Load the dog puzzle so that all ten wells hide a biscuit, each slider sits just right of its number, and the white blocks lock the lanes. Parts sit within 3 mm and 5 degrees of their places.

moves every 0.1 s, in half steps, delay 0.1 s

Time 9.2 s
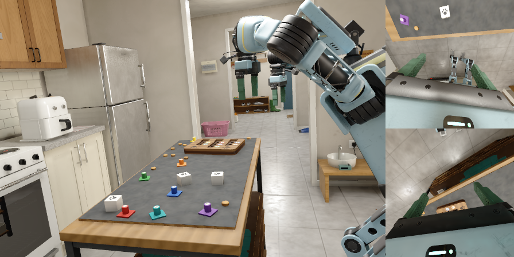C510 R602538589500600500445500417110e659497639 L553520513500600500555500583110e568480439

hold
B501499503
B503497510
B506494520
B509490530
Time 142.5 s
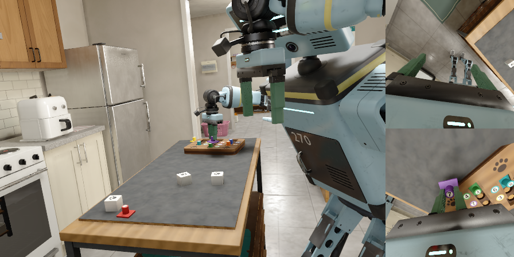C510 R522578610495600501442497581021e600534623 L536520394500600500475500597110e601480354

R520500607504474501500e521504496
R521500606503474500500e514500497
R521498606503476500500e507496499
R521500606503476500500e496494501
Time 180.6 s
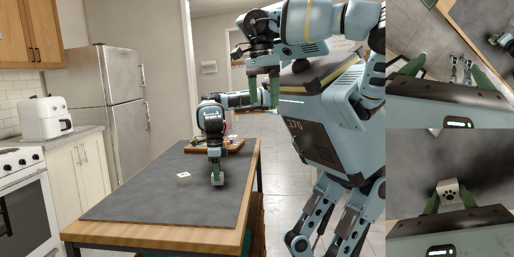C510 R518596519499600500518500598046e522531595 L552520455500600500475500597110e617480415

R500496500
R500490500
R500472503500498500500
R500450506500492500500
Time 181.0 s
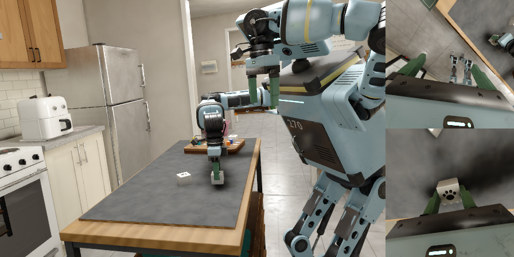C510 R518595519500600500518500598045e522531595 L552520455500600500475500597110e617480415

R500432523500484500500
R504424549500476500500
R509434576501474501500
R512458596501474501500
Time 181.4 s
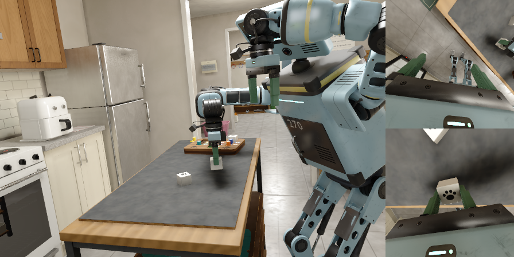C510 R518580527499600500504500600045e522524602 L552520455500600500475500597110e617480415

R512482607503474500500e514488602
R512494610501472499500e523490607
R512498610501472499500e530500606
R512500610501474501500e538504606
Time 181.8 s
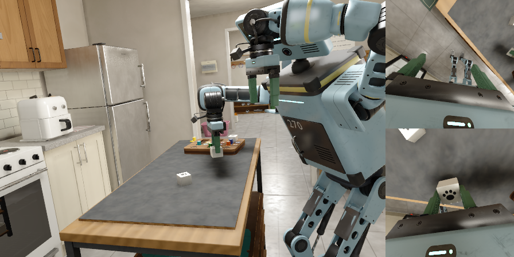C510 R521576550498600500484500599045e525520623 L552520455500600500475500597110e617480415

R512502613501474501500
R510498612501474501500
R512500610503474500500
R512500610503472500500
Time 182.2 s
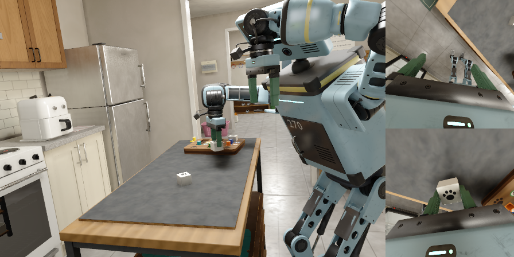C510 R523576571497600500467499595045e536522647 L552520455500600500475500597110e617480415

R512500610503472500500
R512500610503474500500
R513500612503474500500
R512500610501474501500
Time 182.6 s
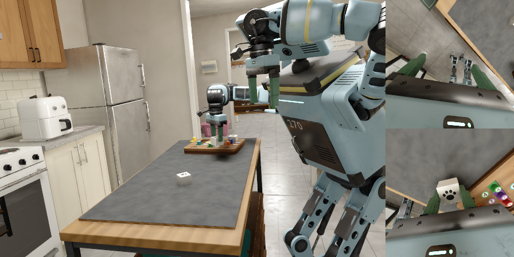C510 R526576598497600501447497585045e553525667 L552520455500600500475500597110e617480415

R512500610501472501500
R512500610503472500500
R512498610504474501500
R512498610504474501500e599514531
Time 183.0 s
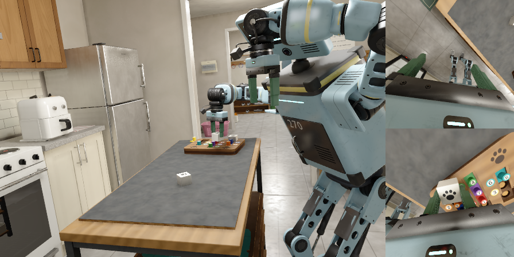C510 R529576622496600501431496572045e576528680 L552520455500600500475500597110e617480415

R512500610503472500500e595520521 Le497504500
R510500612503472500500e588516514
R510500612503472500500e579510508
R512506610503472500500e569514504
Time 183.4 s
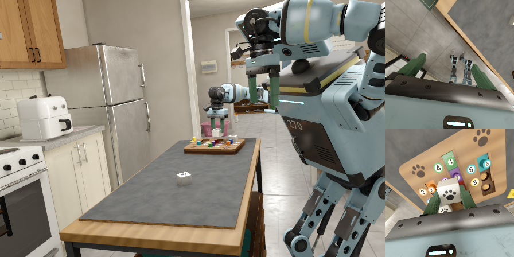C510 R531576646494600502418494557045e597531685 L552520455500600500475500597110e616481415

R510516598503476500500
R509526574503480500500
R506534545503486500500
R501534518501494501500
